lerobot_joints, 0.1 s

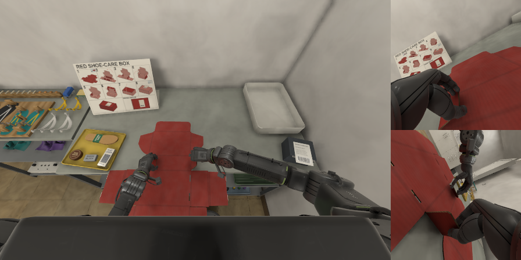R joints 29 36 -74 101 47 -23 -38, 401 3 55, 38 20 -90, 0 98 22, 0, tips 13 32 104, 14 42 105, 4 42 105, -11 40 103, -23 40 92. L joints -28 16 -10 114 -12 -30 44, 381 194 41, 32 -19 -93, -94 -20 -28, 30, tips 12 -18 104, 17 -61 106, 3 -61 105, -10 -61 102, -23 -63 92. Torso joints 854. Base. Head 0 56. Camera 122 0 712, 56 0 -83, 0 -100 0
{"right_j1.pos": 28.9, "right_j2.pos": 36.3, "right_j3.pos": -74.2, "right_j4.pos": 100.8, "right_j5.pos": 47.2, "right_j6.pos": -23.2, "right_j7.pos": -38.2, "right_grip.pos": 0, "right_thumb_x.pos": 12.8, "right_thumb_y.pos": 31.6, "right_thumb_z.pos": 104.0, "right_index_x.pos": 14.0, "right_index_y.pos": 42.0, "right_index_z.pos": 105.1, "right_middle_x.pos": 4.0, "right_middle_y.pos": 41.9, "right_middle_z.pos": 104.9, "right_ring_x.pos": -11.2, "right_ring_y.pos": 39.8, "right_ring_z.pos": 103.3, "right_little_x.pos": -23.2, "right_little_y.pos": 40.3, "right_little_z.pos": 92.1, "left_j1.pos": -28.2, "left_j2.pos": 16.5, "left_j3.pos": -10.0, "left_j4.pos": 113.7, "left_j5.pos": -12.2, "left_j6.pos": -30.2, "left_j7.pos": 43.9, "left_grip.pos": 37, "left_thumb_x.pos": 12.4, "left_thumb_y.pos": -18.1, "left_thumb_z.pos": 104.5, "left_index_x.pos": 17.3, "left_index_y.pos": -60.9, "left_index_z.pos": 105.5, "left_middle_x.pos": 3.5, "left_middle_y.pos": -60.5, "left_middle_z.pos": 104.8, "left_ring_x.pos": -10.4, "left_ring_y.pos": -60.9, "left_ring_z.pos": 102.4, "left_little_x.pos": -23.0, "left_little_y.pos": -62.9, "left_little_z.pos": 91.5, "t1.pos": 854.2, "forward.pos": 0.0, "left.pos": 0.0, "turn_left.pos": 0.0, "pan.pos": 0.0, "tilt.pos": 56.0}

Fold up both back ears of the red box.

{"right_j1.pos": 31.6, "right_j2.pos": 37.3, "right_j3.pos": -75.9, "right_j4.pos": 99.6, "right_j5.pos": 51.4, "right_j6.pos": -21.8, "right_j7.pos": -40.2, "right_grip.pos": 0, "right_thumb_x.pos": 14.9, "right_thumb_y.pos": 54.5, "right_thumb_z.pos": 94.1, "right_index_x.pos": 16.0, "right_index_y.pos": 27.6, "right_index_z.pos": 99.6, "right_middle_x.pos": 4.2, "right_middle_y.pos": 34.1, "right_middle_z.pos": 102.2, "right_ring_x.pos": -10.0, "right_ring_y.pos": 35.3, "right_ring_z.pos": 101.1, "right_little_x.pos": -23.1, "right_little_y.pos": 40.2, "right_little_z.pos": 92.1, "left_j1.pos": -26.1, "left_j2.pos": 15.5, "left_j3.pos": -10.9, "left_j4.pos": 112.8, "left_j5.pos": -12.4, "left_j6.pos": -31.5, "left_j7.pos": 43.4, "left_grip.pos": 35, "left_thumb_x.pos": 11.6, "left_thumb_y.pos": -19.8, "left_thumb_z.pos": 103.7, "left_index_x.pos": 17.4, "left_index_y.pos": -60.3, "left_index_z.pos": 105.3, "left_middle_x.pos": 3.5, "left_middle_y.pos": -60.7, "left_middle_z.pos": 104.9, "left_ring_x.pos": -10.4, "left_ring_y.pos": -60.8, "left_ring_z.pos": 102.4, "left_little_x.pos": -22.9, "left_little_y.pos": -63.0, "left_little_z.pos": 91.5, "t1.pos": 854.2, "forward.pos": 0.0, "left.pos": 0.0, "turn_left.pos": 0.0, "pan.pos": 0.1, "tilt.pos": 55.9}
